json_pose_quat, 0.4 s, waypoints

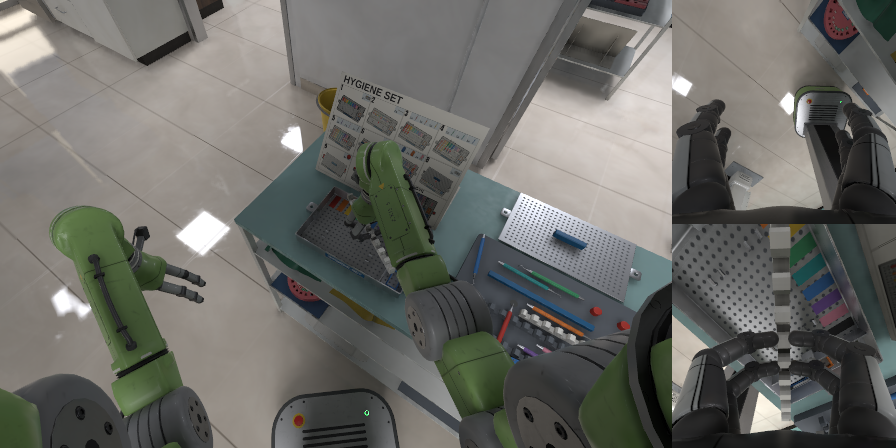R 524 -134 938, 0 -1 -100, 29 -96 1, 9, tips 18 -12 129, 18 12 130, -18 12 130, -18 -13 130. L 382 335 987, 0 0 -100, 0 -100 0, 126, tips 18 74 147, 18 -74 147, -18 -74 147, -18 74 147. Base. Head -6 57. Camera 102 -6 1646, 54 -5 -84, -10 -100 0
{"right": {"position": [0.524, -0.134, 0.938], "rotation": [0.005, 0.989, 0.149, -0.001], "gripper": 0.009, "thumb": [0.018, -0.012, 0.129], "index": [0.018, 0.012, 0.130], "middle": [-0.018, 0.012, 0.130], "ring": [-0.018, -0.013, 0.130]}, "left": {"position": [0.382, 0.335, 0.987], "rotation": [0.001, -1.000, 0.000, 0.001], "gripper": 0.126, "thumb": [0.018, 0.074, 0.147], "index": [0.018, -0.074, 0.147], "middle": [-0.018, -0.074, 0.147], "ring": [-0.018, 0.074, 0.147]}, "base": [0.000, 0.000, 0.000], "head": [-0.099, 1.000]}

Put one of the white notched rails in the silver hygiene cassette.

{"right": {"position": [0.531, -0.085, 0.932], "rotation": [0.003, 0.917, 0.399, 0.000], "gripper": 0.000, "thumb": [0.018, 0.001, 0.120], "index": [0.018, -0.010, 0.115], "middle": [-0.018, -0.010, 0.114], "ring": [-0.018, 0.010, 0.113]}, "left": {"rotation": [0.000, -1.000, 0.000, 0.000]}}
